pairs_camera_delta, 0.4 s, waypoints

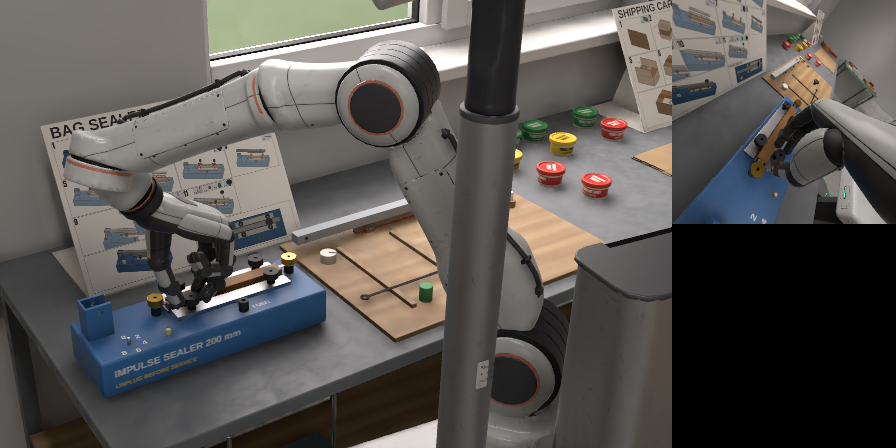R -222 102 1489, -1 89 45, 75 -29 59, 21, tips 22 45 177, 34 88 178, 9 87 178, -14 57 94, -31 55 85. Base. Camera 887, 1 -88 -47

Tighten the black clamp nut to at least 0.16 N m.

position x=+1 y=+0 z=-2 rotation rx=+0.7 ry=-15.5 rz=-7.8 grip=-6 thumb thumb_x=+0 thumb_y=+4 thumb_z=-1 index index_x=+0 index_y=-3 index_z=+0 middle middle_x=+0 middle_y=-7 middle_z=+0 ring ring_x=+0 ring_y=+0 ring_z=+0 little little_x=+0 little_y=+0 little_z=+0 | base forward=+0 left=+0 turn_left=+0.0
